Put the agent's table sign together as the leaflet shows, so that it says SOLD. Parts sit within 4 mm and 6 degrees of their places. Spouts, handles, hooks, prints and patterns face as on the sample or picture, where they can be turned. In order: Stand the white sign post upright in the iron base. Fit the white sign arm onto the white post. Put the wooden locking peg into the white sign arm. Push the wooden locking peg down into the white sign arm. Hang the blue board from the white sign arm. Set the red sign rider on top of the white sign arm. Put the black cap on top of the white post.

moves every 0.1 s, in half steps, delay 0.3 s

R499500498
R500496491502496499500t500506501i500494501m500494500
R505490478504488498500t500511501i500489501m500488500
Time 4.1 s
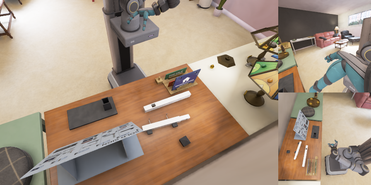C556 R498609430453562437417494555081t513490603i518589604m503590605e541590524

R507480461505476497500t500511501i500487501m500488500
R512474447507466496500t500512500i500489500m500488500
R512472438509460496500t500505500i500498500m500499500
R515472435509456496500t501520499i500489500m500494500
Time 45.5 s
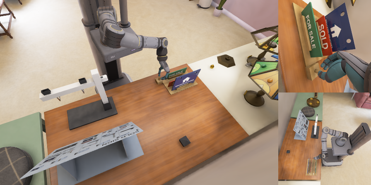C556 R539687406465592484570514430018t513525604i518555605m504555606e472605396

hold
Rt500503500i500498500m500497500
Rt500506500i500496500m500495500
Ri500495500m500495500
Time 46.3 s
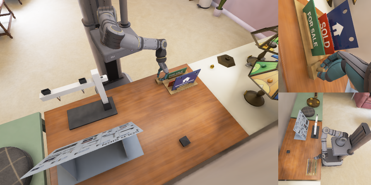C556 R538688405465593484570514430013t512527605i518553605m504552605e472605396

Rt501506498i500498499m500499499
Rt501511496i500495498m500498498
Rt501513495i499493497m500497497
Rt501511496m500496498
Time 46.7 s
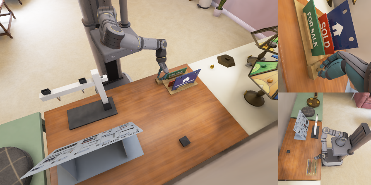C556 R538687405466593484570514430007t512529605i518549606m503548606e472605396

Rt500509497m500495498
Rt500507498i500494498m501496499
hold
hold
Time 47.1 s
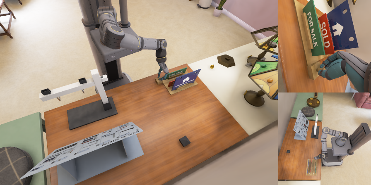C556 R538688405466593484570514430005t513531604i518550605m503549605e472605396

R500484500
R500468500
R500450500
R497442495499500498500e480472501
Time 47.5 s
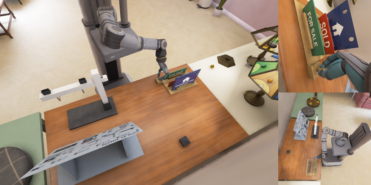C556 R538688405466593484570514430005t513531604i518549605m504548606e472605396

R484442468489498492500e456468497
R468450435481496485500e431466496
R454466407473494478500e412464499
R447482392469492473500e400472500
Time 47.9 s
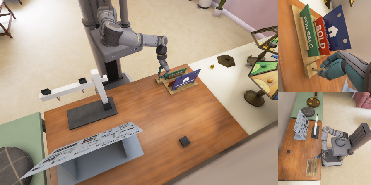C556 R538679405466593484570513430005t513531605i518549605m504548606e468600396

R442488386467488474500e394480506
R437486386470486475500e389482515
R432474389475482477500e380476528
R426462396480478481500e376470543
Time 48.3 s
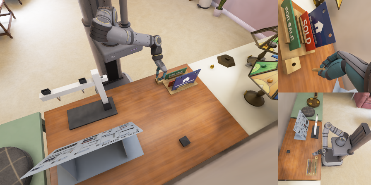C556 R531674389480593468573493432005t513531605i518549605m504548606e452595396

R423446407486474485500e378458560
R421434416493470490500t500509497m500496498e392446576
R419422426498472496500t501510497i499494498m500495498e416428588
R417414436503478501500t501511497i499493498e449414595
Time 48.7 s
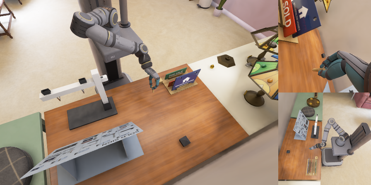C556 R520669369496588453578473443005t513531605i518549605m504548606e431590402

R418406447507488505500e489398599
R418402456510498511500t501511496e527384605
R421400466512508514500
R421398475513514518500t500507497i500495498m500496498
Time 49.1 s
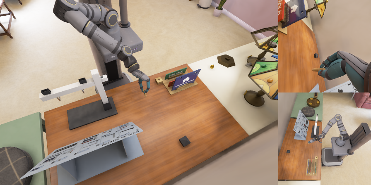C556 R506655357505588452585471456005t513531605i518549605m504548606e421575418

R420398482516522519500t500508497i500494498
R419400489517526521500t500510497m500495498
R417402499517528525500t500511497i499493498m500495498
R411408506518528527500
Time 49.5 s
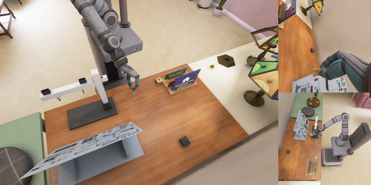C556 R493640351497591458585480452005t513531604i518549605m504548606e430559433

R411416515519530529500
R413426518518528527500
R427442518515524522500
R443460515512518516500
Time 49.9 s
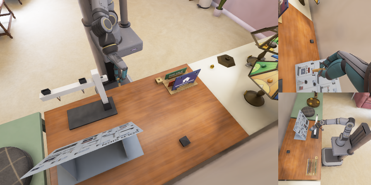C556 R476622351477593471577499436005t513531605i518549606m503548606e463550453

R467478510507512510500e530508503
Rt500508497i500495498m501496498
hold
R499498498501500502500
